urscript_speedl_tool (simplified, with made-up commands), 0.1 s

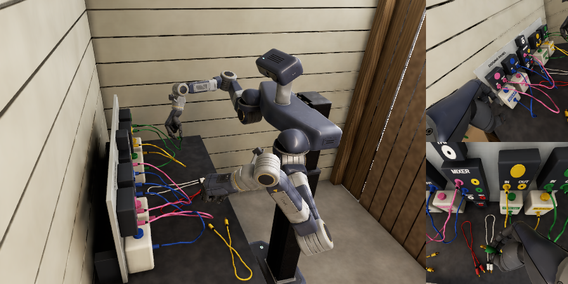R -158 744 1315, 46 74 -50, -85 53 0, 8, tips 15 33 124, 24 57 126, 7 56 125, -10 43 56, -22 42 51. L 11 627 720, -17 96 22, 95 22 -21, 12, tips 15 -28 124, 16 -66 125, 6 -44 75, -10 -40 66, -21 -39 59. Base. Camera 1014, 1 51 86, 100 -2 0

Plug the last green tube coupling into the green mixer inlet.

right: speedl(in_tool([0.021, 0.112, 0.042, -0.12, 0.29, 0.57]), a=5)
right: rq_move(255)
right: set_thumb([0.000, 0.000, 0.000])
right: set_index([0.000, 0.000, 0.000])
right: set_middle([0.000, 0.000, 0.000])
right: set_ring([0.000, 0.000, 0.000])
right: set_little([0.000, 0.000, 0.000])
left: speedl(in_tool([0.000, 0.000, 0.000, 0.00, 0.00, 0.00]), a=5)
left: rq_move(222)
left: set_thumb([0.000, 0.000, 0.000])
left: set_index([0.000, 0.000, 0.000])
left: set_middle([0.000, 0.000, 0.000])
left: set_ring([0.000, 0.000, 0.000])
left: set_little([0.000, 0.000, 0.000])
set_base([0.000, 0.000, 0.00])
